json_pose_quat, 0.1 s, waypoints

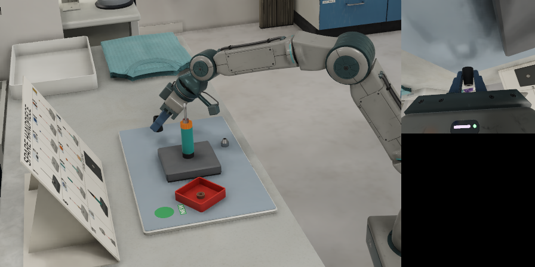R 718 -201 63, 62 -15 -77, 24 97 1, 25. Base. Camera 529 1363 852, 4 -88 -47, -100 -2 -5
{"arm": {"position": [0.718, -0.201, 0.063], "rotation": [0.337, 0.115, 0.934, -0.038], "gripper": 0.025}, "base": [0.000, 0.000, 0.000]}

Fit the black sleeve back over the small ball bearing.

{"arm": {"position": [0.706, -0.181, 0.134], "rotation": [0.339, 0.115, 0.933, -0.038], "gripper": 0.000}, "base": [0.001, 0.000, 0.000]}
